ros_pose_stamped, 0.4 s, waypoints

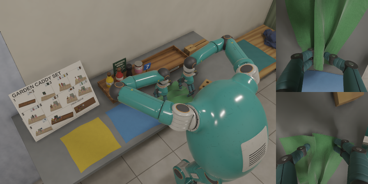R 354 -93 838, -2 1 -100, -100 -3 2, 62, tips 0 -41 146, 12 39 147, -12 39 147. L 378 89 838, 2 0 -100, -100 -2 -2, 2, tips 0 12 140, 12 -6 142, -12 -7 142. Base. Camera -395 795 2074, 55 -38 -74, -57 -82 0
right_pose: {position: {x: 0.3540, y: -0.0933, z: 0.8379}, orientation: {x: 0.719, y: -0.695, z: -0.012, w: 0.004}}
right_gripper: {position: 0.0624}
right_thumb: {thumb_x: 0.0000, thumb_y: -0.0406, thumb_z: 0.1456}
right_index: {index_x: 0.0115, index_y: 0.0389, index_z: 0.1469}
right_middle: {middle_x: -0.0115, middle_y: 0.0388, middle_z: 0.1468}
left_pose: {position: {x: 0.3784, y: 0.0891, z: 0.8377}, orientation: {x: -0.715, y: 0.699, z: -0.008, w: 0.005}}
left_gripper: {position: 0.0017}
left_thumb: {thumb_x: 0.0000, thumb_y: 0.0119, thumb_z: 0.1398}
left_index: {index_x: 0.0115, index_y: -0.0064, index_z: 0.1423}
left_middle: {middle_x: -0.0115, middle_y: -0.0073, middle_z: 0.1424}
base: {forward: 0.0000, left: 0.0000, turn_left: 0.000}

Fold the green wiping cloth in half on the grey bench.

right_pose: {position: {x: 0.3542, y: -0.0935, z: 0.8379}, orientation: {x: 0.721, y: -0.693, z: -0.011, w: 0.004}}
right_gripper: {position: 0.0632}
right_thumb: {thumb_x: 0.0000, thumb_y: -0.0409, thumb_z: 0.1456}
right_index: {index_x: 0.0115, index_y: 0.0395, index_z: 0.1469}
right_middle: {middle_x: -0.0115, middle_y: 0.0400, middle_z: 0.1467}
left_pose: {position: {x: 0.3784, y: 0.0892, z: 0.8431}, orientation: {x: -0.714, y: 0.700, z: -0.003, w: 0.001}}
left_gripper: {position: 0.0059}
left_thumb: {thumb_x: 0.0000, thumb_y: 0.0156, thumb_z: 0.1426}
left_index: {index_x: 0.0115, index_y: -0.0054, index_z: 0.1443}
left_middle: {middle_x: -0.0115, middle_y: -0.0083, middle_z: 0.1446}
base: {forward: 0.0004, left: 0.0004, turn_left: 0.000}
